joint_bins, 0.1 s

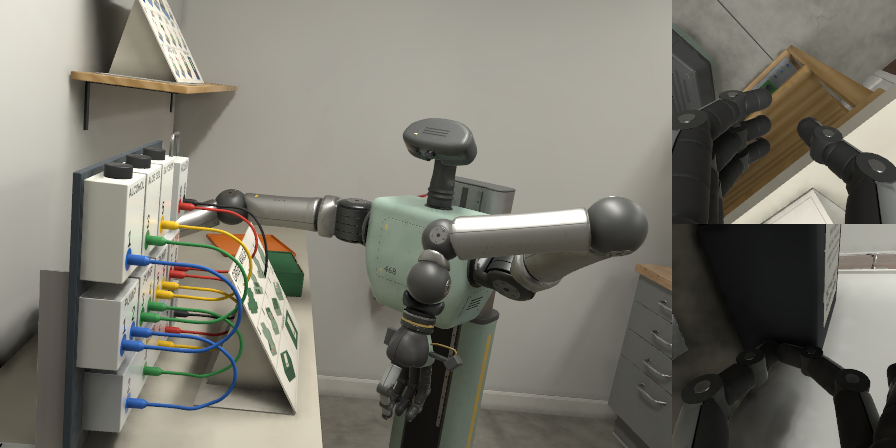R joints 87 63 -110 58 -2 48 80, 741 -458 903, 67 65 -37, 25 27 93, 0, tips 0 -12 145, 23 91 138, 0 1 143, -23 90 138. L joints 135 46 -126 127 -68 12 -14, 472 230 921, 19 0 -98, 98 0 19, 20, tips 0 20 145, 23 -18 146, 0 -18 146, -23 -18 147. Torso joints 608. Base. Camera 1319 758 1451, -74 -63 -21, -66 74 13

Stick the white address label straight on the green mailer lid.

128 127 128 127 128 129 129 0 128 127 127 128 128 128 128 128 128 128 128 128 128 128 128 128 128 128 128 41 128 128 128 128 128 128 128 128 128 128 128 128 128 128 128 128
